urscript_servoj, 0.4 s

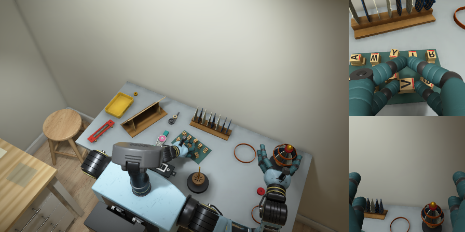R joints 18 45 60 140 -99 93 -78, 369 -391 458, 98 19 -9, 18 -98 -7, 112, tips 19 -66 131, 19 66 131, -19 66 131, -19 -66 131. L joints 15 18 -51 125 -9 -76 129, 467 -4 74, 77 -26 -59, -33 -95 0, 0, tips 19 7 130, 19 -7 130, -19 -16 131, -19 17 130. Torso joints 698. Base. Camera -239 -302 1366, 52 29 -80, 47 -88 -1
servoj([0.3187, 0.7867, 1.0527, 2.4412, -1.7342, 1.6200, -1.3589]) # right
rq_move(0) # right
set_thumb([0.019, -0.066, 0.131]) # right
set_index([0.019, 0.066, 0.131]) # right
set_middle([-0.019, 0.066, 0.131]) # right
set_ring([-0.019, -0.066, 0.131]) # right
servoj([0.2591, 0.3089, -0.8906, 2.1810, -0.1623, -1.3250, 2.2445]) # left
rq_move(255) # left
set_thumb([0.019, 0.007, 0.130]) # left
set_index([0.019, -0.007, 0.130]) # left
set_middle([-0.019, -0.016, 0.131]) # left
set_ring([-0.019, 0.017, 0.130]) # left
set_torso([0.698])
set_base([0.000, 0.000, 0.0000])

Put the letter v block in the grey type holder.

servoj([0.3186, 0.7863, 1.0534, 2.4403, -1.7339, 1.6206, -1.3597]) # right
servoj([0.3209, 0.6788, -0.7531, 2.2958, 0.5687, -1.0060, 1.8018]) # left
set_thumb([0.019, 0.006, 0.130]) # left
set_index([0.019, -0.005, 0.129]) # left
set_middle([-0.019, -0.012, 0.130]) # left
set_ring([-0.019, 0.013, 0.129]) # left
set_base([0.000, 0.000, 0.0002])
